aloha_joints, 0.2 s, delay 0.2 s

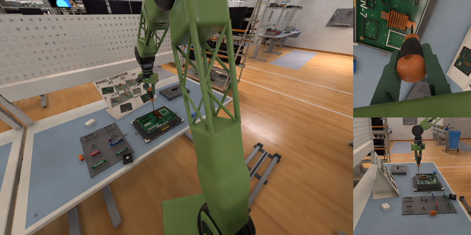R joints -19 24 102 0 54 45, 740 237 208, 0 0 -100, 43 90 0, 31. Torso joints 549. Base. Camera 23 181 618, 74 -12 -66, -16 -99 0
[-0.335, 0.417, 1.782, 0.000, 0.948, 0.783, 0.30, 0.549, 0.000, 0.000, 0.000]

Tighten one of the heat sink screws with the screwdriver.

[-0.334, 0.393, 1.762, 0.000, 0.994, 0.686, 0.21, 0.550, 0.000, 0.000, 0.000]
